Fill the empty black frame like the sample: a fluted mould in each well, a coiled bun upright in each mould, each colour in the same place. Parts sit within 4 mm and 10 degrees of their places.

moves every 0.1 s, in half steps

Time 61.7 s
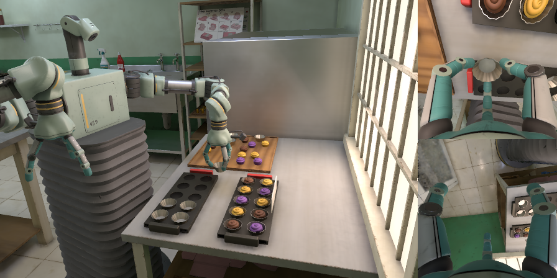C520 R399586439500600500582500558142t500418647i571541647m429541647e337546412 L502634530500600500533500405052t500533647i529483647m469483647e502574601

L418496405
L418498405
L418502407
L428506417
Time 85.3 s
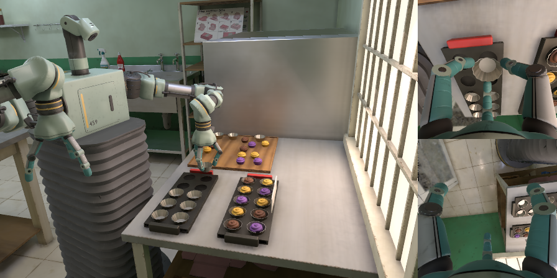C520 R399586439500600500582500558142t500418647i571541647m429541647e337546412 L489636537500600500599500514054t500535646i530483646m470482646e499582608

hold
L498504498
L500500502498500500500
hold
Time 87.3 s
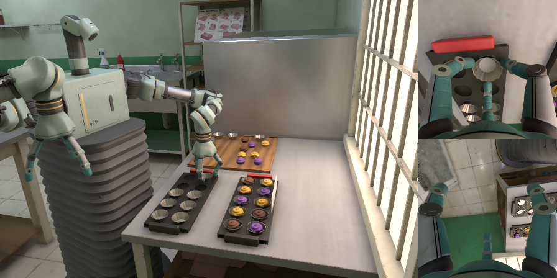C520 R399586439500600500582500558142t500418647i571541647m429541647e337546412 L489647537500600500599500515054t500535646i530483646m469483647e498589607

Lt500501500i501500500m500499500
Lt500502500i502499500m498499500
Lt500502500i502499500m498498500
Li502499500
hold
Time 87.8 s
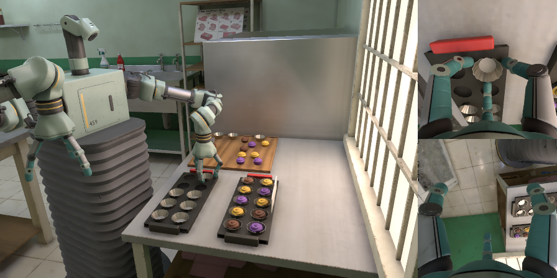C520 R399586439500600500582500558142t500418647i571541647m429541647e337546412 L489648537500600500599500515060t500538646i533481646m467481647e498589607

Lt500501500i501499500
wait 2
L498486502
L498472502t500503500i502498500m497499500
L499450504500502500500
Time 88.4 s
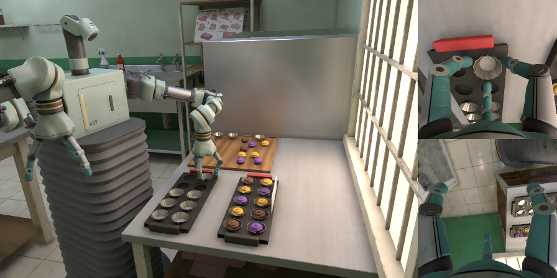C520 R399586439500600500582500558142t500418647i571541647m429541647e337546412 L489645537500600500599500515063t500540646i534480646m466480647e498588607

L501436513500508500500t500502500i502499500m498499500
L505436542500522500500
L510446576500536500500
L513466603502544500500
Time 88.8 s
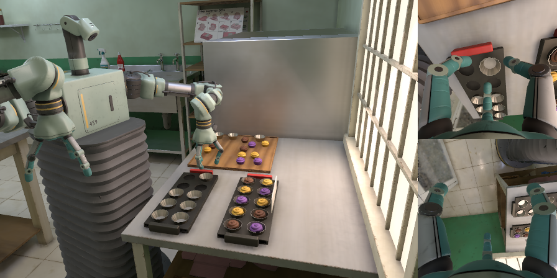C520 R399586439500600500582500558142t500418647i571541647m429541647e337546412 L490635545500600500600500500065t500541646i535480646m465480647e499581613

L515482614500548500500
L514496617500548500500
L516498616500548500500
L514498616502546500500
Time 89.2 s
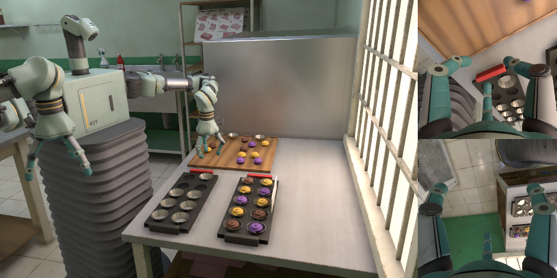C520 R399586439500600500582500558142t500418647i571541647m429541647e337546412 L493634565500600500596500471065t500541646i535480646m465480647e492574633

L515498614502548500500
L515498614500548500500
L515498614500548500500
L514498616500546500500
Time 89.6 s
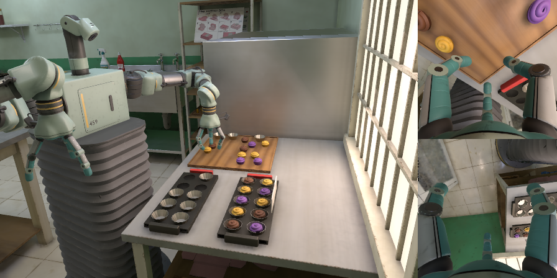C520 R399586439500600500582500558142t500418647i571541647m429541647e337546412 L496634586500600500583500445065t500541646i535480646m465480647e480569652

L514498616500546500500
L514498616500548500500
L515496614500548498500
L517496614502548498500
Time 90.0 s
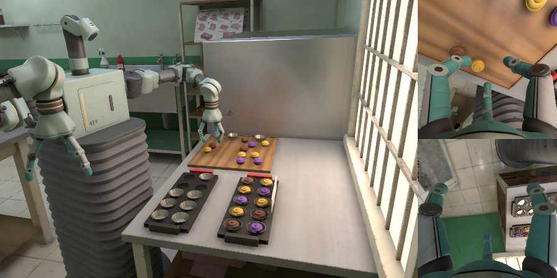C520 R399586439500600500582500558142t500418647i571541647m429541647e337546412 L499634606500600499564499423065t500541646i535480646m465480647e466563665

L515498614502548500500
L514498616502548500500e434478539
L515498614500548500500e438480534
L515496614500548500500e443482529
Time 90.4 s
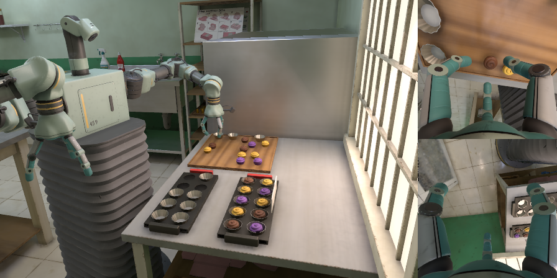C520 R399586439500600500582500558142t500418647i571541647m429541647e337546412 L502634627500600500539500408065t500541646i535480646m465480647e453558673

L515496614500548500500
L515498614500548498500
L515502612500548498500
L514506599500542498500
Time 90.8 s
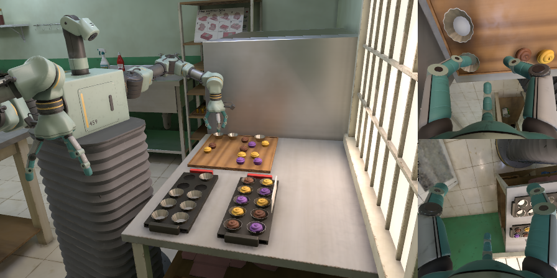C520 R399586439500600500582500558142t500418647i571541647m429541647e337546412 L505634647500600500511500401065t500541646i535480646m465480647e445554676

L509512582500536500500
L504514556502526500500
L503514533502518500500
L501510515
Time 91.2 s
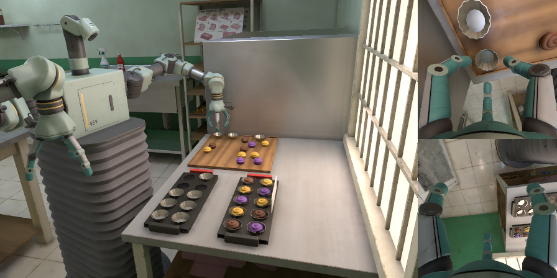C520 R399586439500600500582500558142t500418647i571541647m429541647e337546412 L506637657500600500495500400065t500541646i535480646m465480647e443553677

L499504504
hold
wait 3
L498496498
L497496497
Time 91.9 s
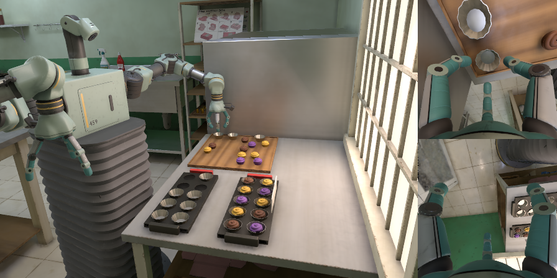C520 R399586439500600500582500558142t500418647i571541647m429541647e337546412 L506637657500600500495500400065t500541646i535480646m465480647e443553677

hold
hold
hold
L498510500
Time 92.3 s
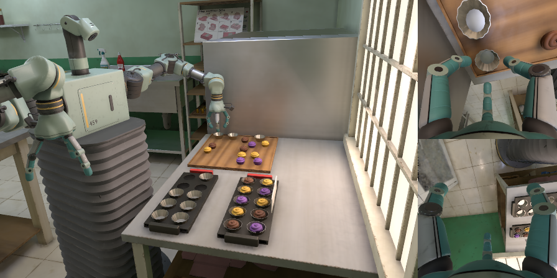C520 R399586439500600500582500558142t500418647i571541647m429541647e337546412 L506637657500600500495500400065t500541646i535480646m465480647e443553677

L498524500498502500500e506516499
L498538500
L500540500
L498532502
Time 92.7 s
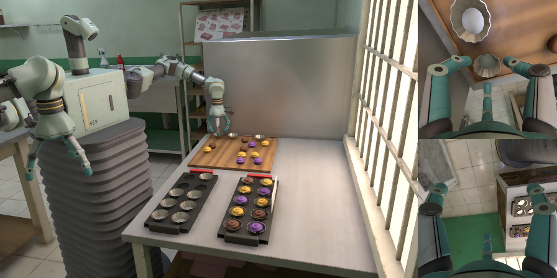C520 R399586439500600500582500558142t500418647i571541647m429541647e337546412 L506644656500600499494499400065t500541646i535480646m465480647e445556677

L498520502
hold
hold
hold
Lt500496500i496502500m504502500
